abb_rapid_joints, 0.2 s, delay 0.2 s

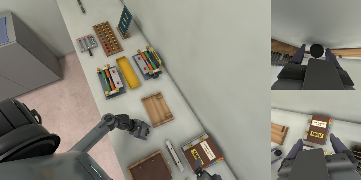R joints -33 -7 24 135 -44 -61 25, 331 -300 202, 57 0 -82, 0 -100 0, 94. L joints -26 -10 4 94 -50 -43 147, 284 19 26, 26 -63 -73, 92 39 0, 70. Torso joints 594. Base. Head 42 69. Camera 202 37 902, 27 24 -93, 66 -75 0
T_ROB_R: MoveAbsJ [-33.5,-6.7,23.7,135.5,-43.6,-61.2,24.6], vmax, fine, tool0;
T_ROB_R: g_MoveTo 94.0;
T_ROB_L: MoveAbsJ [-25.6,-10.4,3.8,94.5,-50.2,-43.4,147.1], vmax, fine, tool0;
T_ROB_L: g_MoveTo 70.2;
Set_torso [594.5];
Set_base [0.0,0.0,0.0];
Set_head [41.5,68.8];

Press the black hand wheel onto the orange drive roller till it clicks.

T_ROB_R: MoveAbsJ [-33.6,-6.8,23.4,135.3,-42.8,-61.1,23.9], vmax, fine, tool0;
T_ROB_L: MoveAbsJ [-23.7,-3.5,-17.2,99.9,-17.4,-63.3,142.5], vmax, fine, tool0;
Set_torso [595.8];
